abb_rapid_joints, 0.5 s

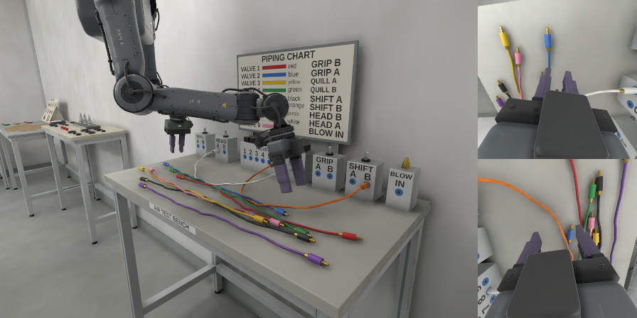R joints 1 12 4 85 15 -76 29, 467 -430 78, 17 -27 -95, -74 -67 6, 70. L joints -4 24 -74 112 44 -101 140, 142 74 81, -13 15 -98, 94 33 -7, 26. Torso joints 666. Base. Camera 215 -1103 344, 15 95 -26, 99 -16 -3
T_ROB_R: MoveAbsJ [1.3,11.8,3.8,85.3,15.2,-76.3,29.3], vmax, fine, tool0;
T_ROB_R: g_MoveTo 70.0;
T_ROB_L: MoveAbsJ [-3.7,23.9,-73.9,111.9,43.9,-101.1,139.9], vmax, fine, tool0;
T_ROB_L: g_MoveTo 26.4;
Set_torso [665.9];
Set_base [0.0,0.0,0.0];

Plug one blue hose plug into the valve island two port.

T_ROB_R: MoveAbsJ [-1.8,7.5,9.9,89.2,20.8,-80.0,34.5], vmax, fine, tool0;
T_ROB_L: MoveAbsJ [-12.8,27.1,-67.4,114.3,50.7,-100.7,139.5], vmax, fine, tool0;
Set_base [0.1,0.1,0.0];
